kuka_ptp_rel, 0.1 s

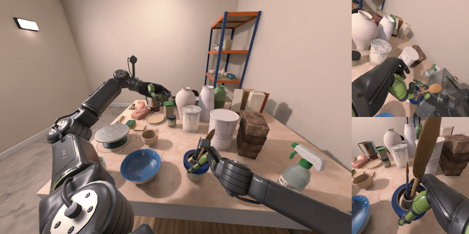R joints 89 -4 -94 98 -141 51 -60, 383 285 122, -15 67 -73, 96 27 5, 96, tips 12 -17 120, 21 104 125, 3 103 128, -17 140 103, -37 122 87. L joints 101 96 -71 77 140 -83 31, 379 478 343, 6 -93 -36, -98 -13 18, 16, tips 17 -25 106, 17 -68 107, 6 -43 74, -10 -40 66, -21 -39 59. Torso joints 320. Camera 81 73 517, 58 66 -47, 75 -66 0

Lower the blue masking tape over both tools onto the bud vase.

R: PTP_REL {A1 -0.42, A2 -0.09, A3 0.61, A4 -0.21, A5 0.14, A6 0.35, A7 -0.76}
R: GRIP(90.6)
L: PTP_REL {A1 0.26, A2 -0.31, A3 0.46, A4 -0.30, A5 -0.34, A6 -0.43, A7 0.51}
L: GRIP(16.4)
SET_torso({t1 -3.3})
